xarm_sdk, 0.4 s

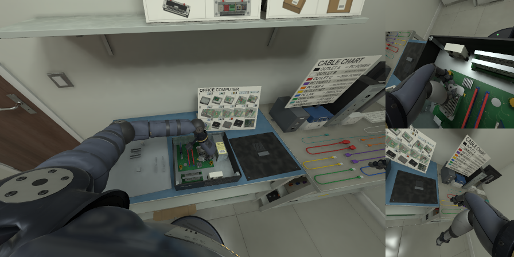R 410 -409 374, 0 0 -100, 100 0 0, 96, tips 15 -12 123, 21 106 124, 4 106 125, -13 107 122, -28 104 102. L 477 101 65, 3 23 -97, 10 97 23, 10, tips 17 -35 123, 24 -60 124, 6 -59 124, -10 -40 64, -21 -39 57. Base. Camera 122 29 727, 60 24 -76, 37 -93 0
right.set_servo_cartesian([410.1, -408.9, 374.2, -180.0, 0.1, 90.0])
right.set_gripper_position(850)
right.move_thumb(15.0, -12.0, 123.1)
right.move_index(21.1, 105.6, 124.2)
right.move_middle(4.0, 106.3, 125.3)
right.move_ring(-12.5, 106.7, 121.6)
right.move_little(-28.2, 104.4, 102.2)
left.set_servo_cartesian([477.5, 101.4, 64.8, 166.6, 0.3, 173.8])
left.set_gripper_position(91)
left.move_thumb(16.7, -34.7, 123.5)
left.move_index(24.1, -60.4, 124.4)
left.move_middle(6.0, -59.5, 124.4)
left.move_ring(-9.8, -40.4, 64.0)
left.move_little(-21.1, -39.1, 57.0)
base.move(0.0, 0.0, 0.0)

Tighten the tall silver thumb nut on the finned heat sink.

right.set_servo_cartesian([410.0, -409.8, 374.0, -180.0, 0.0, 90.0])
left.set_servo_cartesian([475.3, 100.5, 65.2, 166.6, 0.0, 118.0])
left.set_gripper_position(0)
left.move_thumb(18.0, -64.8, 109.3)
left.move_index(20.6, -46.0, 119.1)
left.move_middle(5.4, -45.1, 117.7)
left.move_ring(-9.8, -40.4, 59.4)
left.move_little(-20.6, -40.0, 54.1)
